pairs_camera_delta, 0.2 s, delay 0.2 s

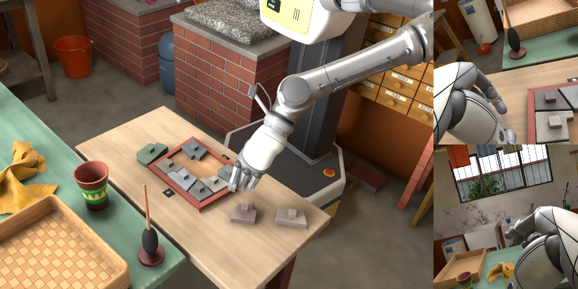R -153 -422 1078, 8 94 -34, -84 -12 -52, 104, tips 9 -10 133, 25 112 135, 7 113 135, -11 113 131. L 47 82 888, -27 65 71, 44 -57 69, 13, tips 16 -30 123, 18 -71 123, 7 -47 80, -11 -44 71. Camera 1365, 4 -78 -63

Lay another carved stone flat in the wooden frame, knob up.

R: position x=+0 y=+0 z=+0 rotation rx=+0.0 ry=+0.0 rz=+0.1 | L: position x=+89 y=+27 z=-25 rotation rx=+1.8 ry=-13.2 rz=-2.7 grip=+1 thumb thumb_x=+0 thumb_y=+0 thumb_z=+0 index index_x=+0 index_y=+0 index_z=+1 middle middle_x=+0 middle_y=+0 middle_z=+0 ring ring_x=+0 ring_y=+0 ring_z=+0
